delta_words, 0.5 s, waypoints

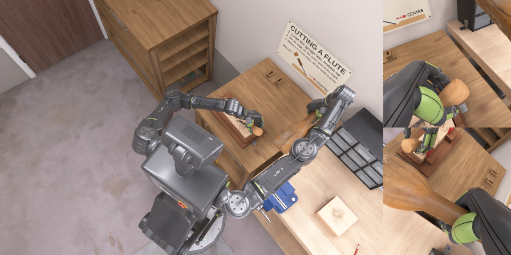R 545 1178 570, 19 91 -36, -60 40 69, 0, tips 15 45 121, 22 48 125, 5 42 121, -12 47 122, -27 47 108. L 297 1297 581, 20 90 -40, -87 -3 -50, 32, tips 15 -22 124, 22 -70 126, 4 -68 125, -12 -64 121, -27 -66 109. Base. Camera 2278, -2 91 42, 100 2 0

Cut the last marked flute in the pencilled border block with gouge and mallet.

R left 3 up 2 near 3 tipnear 1 tipleft 1 open 1t507535479i495464475m500495496r500500499l501499500 L left 2 up 2 tipaway 0 close 15t504462485i499520494m501511496r500503499l500500500 B500500500
